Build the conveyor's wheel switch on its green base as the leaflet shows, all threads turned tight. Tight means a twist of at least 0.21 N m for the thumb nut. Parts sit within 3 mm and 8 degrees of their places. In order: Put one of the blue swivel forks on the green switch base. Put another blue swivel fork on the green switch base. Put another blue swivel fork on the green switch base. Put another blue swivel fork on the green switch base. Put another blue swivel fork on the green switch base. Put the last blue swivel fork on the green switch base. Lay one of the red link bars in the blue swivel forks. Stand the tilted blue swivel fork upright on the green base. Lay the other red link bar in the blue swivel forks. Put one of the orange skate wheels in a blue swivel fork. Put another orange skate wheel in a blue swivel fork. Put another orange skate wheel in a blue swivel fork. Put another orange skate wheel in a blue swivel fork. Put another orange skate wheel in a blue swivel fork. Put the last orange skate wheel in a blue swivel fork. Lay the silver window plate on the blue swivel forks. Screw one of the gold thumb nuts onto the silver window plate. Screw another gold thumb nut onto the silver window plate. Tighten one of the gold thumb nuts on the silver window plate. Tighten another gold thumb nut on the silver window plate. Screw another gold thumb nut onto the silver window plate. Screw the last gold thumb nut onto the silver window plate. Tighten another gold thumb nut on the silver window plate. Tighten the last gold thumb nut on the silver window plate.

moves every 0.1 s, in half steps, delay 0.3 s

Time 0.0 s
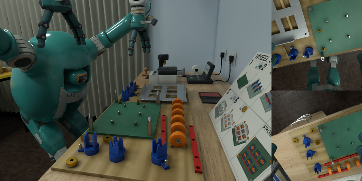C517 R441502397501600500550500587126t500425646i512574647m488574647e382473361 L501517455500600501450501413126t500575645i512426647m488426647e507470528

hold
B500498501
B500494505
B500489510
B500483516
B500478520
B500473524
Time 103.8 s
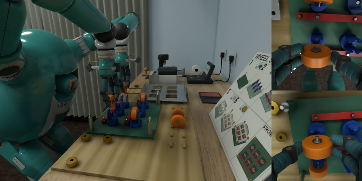C517 R474554404501600500522499598040t500472645i512529646m488529646e445473339 L482556446500600500477500403039t500528645i512472647m488471647e493480518

Lt500488497
Lt500489497i500508498
R500502500499500497500 L500502500499502502500m500509498
R500502500498498493500 L500502500501502504500
R500504500499498491500 L503506499502502507500
R498508499499498491500 L503510499502504507500
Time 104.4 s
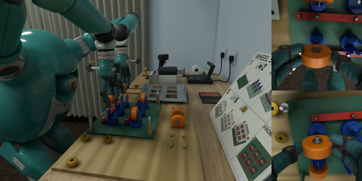C517 R474554404501600500523499597040t500472645i512529646m488529646e445473339 L482556446499600500478500403040t500528645i512472647m488471647e493480518

R499514497498498493500 L502514501
R500520500 L500520500501500503500
R498526499 L500526500
R498528499 L500528500
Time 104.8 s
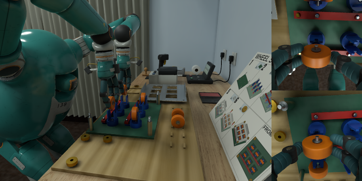C517 R474556404507600499521499598040t500472645i512529646m488529646e445472339 L482557446495600501476500403040t500528645i512472647m488471647e494481518

R500526500 L500526500
R500524500e509506505 L500522500
R500518500e505502504 L500516500
hold
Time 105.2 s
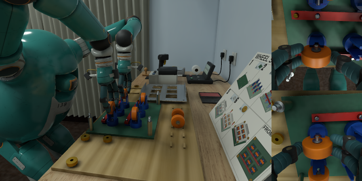C517 R474562404508600499521500598040t500472645i512529646m488529646e448475339 L482563446494600502476500403040t500528645i512472647m488471647e495485516

hold
hold
Rt500511497i500491498m500491498 Lt500491498i500506499m500507499
Rt500504499i500497499m500497499 Lt500497500i500502500m500502500
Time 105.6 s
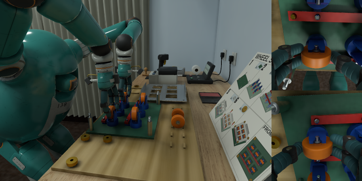C517 R474564404508600499521500598040t500471645i512529646m488529646e448476340 L482566446494600502476500403040t500529645i512471647m488471647e496486516

Rt500499500i500501500m500501500 Lt500501500i500499500m500499500
Rt500498500i500502500m500502500 Lt500502500i500498500m500498500
R502494501t500497500i500503500m500503500 L500496500t500503500i500497500m500497500
R504486499500498500500t500496500i500504500m500504500 L499486502t500504500i500496500m500496500
R515464498500490500500t500495500i500505500m500504500 L504460514t500505500i500495500m500496500e487476521
R530448497499476502500 L511440531499500497500i500497500e478468545
R563458494497452503500t500496500i500503500m500503500 L521446561i500498500e471478575
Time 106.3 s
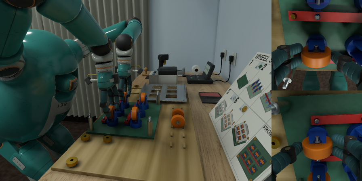C517 R474564404508600499521500598046t500468645i512532646m488532646e448475340 L482565446494600502476500403046t500531646i512469647m488468647e495486516

R595480492497432503500i500502500 L533464590499500497500e463496599
R614494489496418505500m500502500 L540474607499500497500e451502610
R619500487496412505500 L542478614499500496500
R621502487497410503500 L542478616
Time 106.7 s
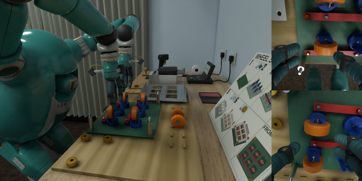C517 R484555403507600499494501600055t500464645i512536646m488535646e449475340 L485554456495600501476500403053t500536646i512466647m488465647e489481532

R621502487497408501500e551540545 L539480611501500496500
R621504487499408502500e550540553 L535482597501500496500
R615508488499414502500e550542562 L529486576
R591522491500432500500 L517492545501500498500
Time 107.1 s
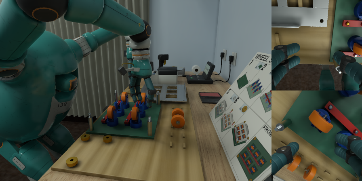C517 R506554400503600500442502581057t500463645i512536646m488536646e457482345 L493550477498600500476499403053t500536646i512465647m488465647e479483550

R563532492498452499500 L507498519
R533530496499474497500
R511522499 L500500500
R502512501
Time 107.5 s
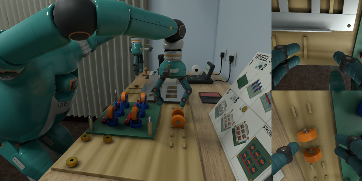C517 R531558398500600501405500530057t500463645i512536646m488537646e469494360 L499547494500600499476499403053t500536646i512465647m488465647e468487562

R500504500500500500500
hold
hold
R500512500
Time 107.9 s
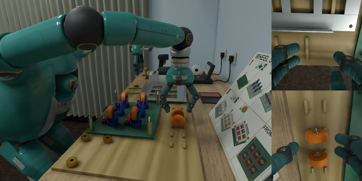C517 R534561397501600500403501523057t500463645i512536646m488537646e469496360 L499547494500600500476500403053t500536646i512465647m488465647e468487562

R500524500498500499500
R499536502
R499544502t500504500i500496500m500496500
R500542500t500505500i500495500m500490500
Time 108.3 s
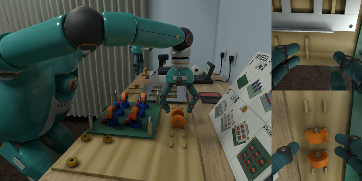C517 R534562397500600501403500522057t500463645i512536646m488537646e469497360 L499547494500600500476500403053t500536646i512465647m488465647e468487562

R500532500m500495500
R500516500t500505500i500495500m500495500
Rt500505500i500495500m500496500
Ri500495500
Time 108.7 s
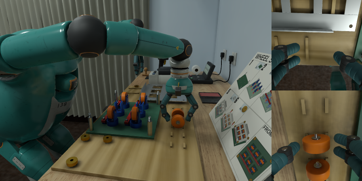C517 R534572398500600500403500522049t500466645i512533646m488531647e471502361 L499547494500600500476500403053t500536646i512465647m488465647e468487562

Rt500506499i500496499m500495499
Rt500518494i500487496m500487496
R500498500t500529489i500479493m500479493
R500484500t500525491i500481495m500481495e497484501
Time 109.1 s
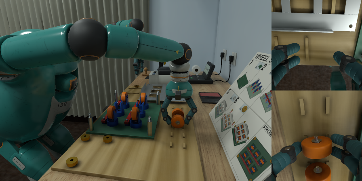C517 R534573398501600500403501522043t500469646i512529647m488528647e471502360 L499547494500600500476500403053t500536646i512465647m488465647e468487562

R500464500i500481495
R494438505500510500500t500522493i500482495m500485496
R484420512500524500500t500516495i500484496m500496499
R466416523500548500500t500510498i500489498m500502501e481442492
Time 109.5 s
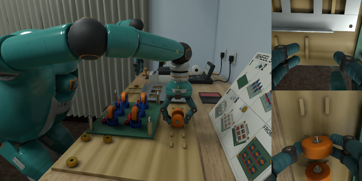C517 R534571398501600500403501522036t500473644i512530646m488522645e470500361 L499547494500600500476500403053t500536646i512465647m488465647e468487562

R448426534500570500500t500506499i500491498m500505501e474436488
R438454539500582500500t500505499i500491498e475448486
R434480542502588501500e480460490
R434496542501590503500e484466497
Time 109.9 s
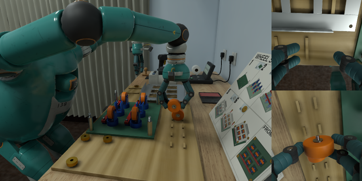C517 R528555401501600500412501547035t500473645i512531647m488521645e466488359 L499547494500600500476500403053t500536646i512465647m488465647e468487562

R434498542499592502500i500488498m500502501e484464503
R434500542500592500500e486464506
R437502541502586501500e487466508
R450508533502570501500i500491498e491476510
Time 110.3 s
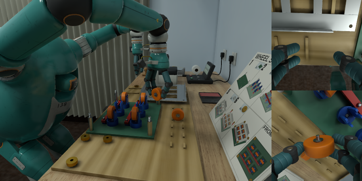C517 R514550410501600500459500591036t500473645i512532647m488522645e462480358 L499547494500600500476500403053t500536646i512465647m488465647e468487562

R464518522501550503500t500504499m500503500e497488510
R481518513499528502500
R494514506500510500500t500501500i500493499m500505501
Rt500502500i500490498
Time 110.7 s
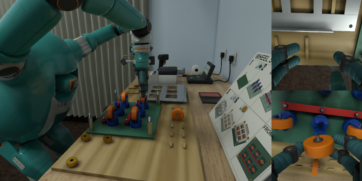C517 R502552418502600500515499599036t500473645i512531647m488522646e460474360 L499547494500600500476500403053t500536646i512465647m488465647e468487562

R501502498t500503499i500489498m500503501
Rt500505499i500490498m500501500
Ri500491498
R500500500m500499500
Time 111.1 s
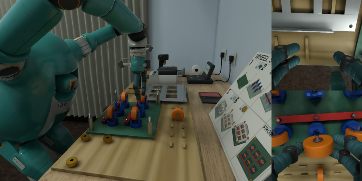C517 R500554420501600500523500597038t500472645i512531647m488524646e461474360 L499547494500600500476500403053t500536646i512465647m488465647e468487562

R500502500500504500500
R500504500500508500500
R499504497500512500500
R499506497500512500500i500492498m500501500
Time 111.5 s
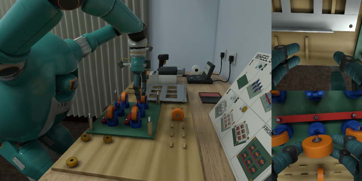C517 R501554420501600500523499597038t500471645i512530647m488524646e461474360 L499547494500600500476500403053t500536646i512465647m488465647e468487562

R501512498500508500500
R500520500
R499524502
R500526500
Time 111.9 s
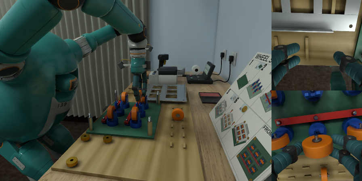C517 R500555419501600500531499595038t500471645i512530646m488524646e461475360 L499547494500600500476500403053t500536646i512465647m488465647e468487562

R500528500
R500526500
R500516500
R500508500
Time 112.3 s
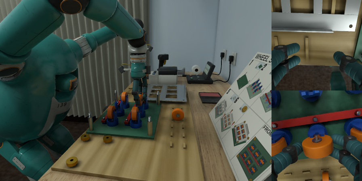C517 R500561419501600500531500595039t500471645i512530646m488524646e463478360 L499547494500600500476500403053t500536646i512465647m488465647e468487562

R500504500e501498504
Re501498504
hold
hold
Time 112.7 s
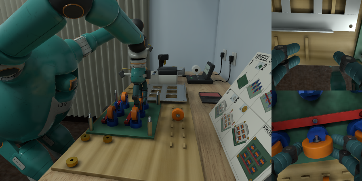C517 R501564419501600500531499595039t500471645i512530646m488525646e463479361 L499547494500600500476500403053t500536646i512465647m488465647e468487562

Rt500503499i500496499
Rt500501500i500499500
Rt500498500i500501500m500502500
R500498500t500497500i500503500m500503500
R503490499500502500500t500496500i500504500m500505500
R509480499500508500500t500494500i500505500m500509500
R526476496500530500500i500503500
